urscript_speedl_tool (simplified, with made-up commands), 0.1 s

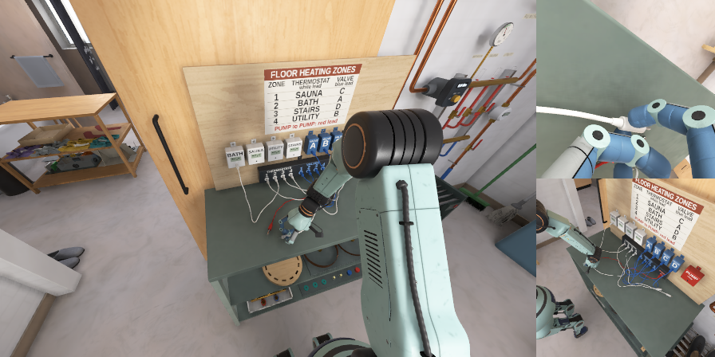R 74 664 388, -41 90 -15, -85 -44 -30, 20, tips 0 28 102, 11 5 134, -13 4 135. Base. Camera 685, 0 66 75, 100 0 0

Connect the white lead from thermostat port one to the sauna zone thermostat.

speedl(in_tool([-0.002, 0.017, -0.042, 0.00, 0.00, 0.00]), a=5)
rq_move(246)
set_thumb([0.000, -0.004, -0.021])
set_index([0.000, 0.000, 0.000])
set_middle([0.000, 0.000, 0.000])
set_base([0.000, 0.000, 0.00])
